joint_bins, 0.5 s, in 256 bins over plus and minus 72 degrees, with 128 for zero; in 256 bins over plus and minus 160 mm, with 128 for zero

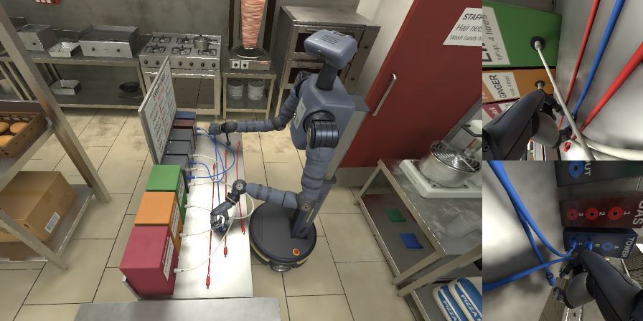R joints 11 13 -17 85 -33 -58 2, 579 -328 31, 13 -72 -68, 98 18 0, 10, tips 15 29 124, 15 65 126, 7 43 74, -10 41 66, -22 39 59. L joints -5 13 -8 100 -42 -71 13, 445 395 22, -13 72 -68, -98 -19 -1, 13, tips 15 -28 124, 15 -69 126, 7 -44 74, -10 -40 66, -22 -39 59. Torso joints 833. Base. Camera 366 924 1002, 1 -72 -70, -100 -7 6

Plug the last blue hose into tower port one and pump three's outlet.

129 130 121 124 126 127 137 26 128 128 128 128 127 127 128 128 128 128 128 128 128 128 128 129 128 123 125 126 126 133 31 128 128 128 127 129 127 128 128 128 128 128 128 128 128 128 128 128 128 128
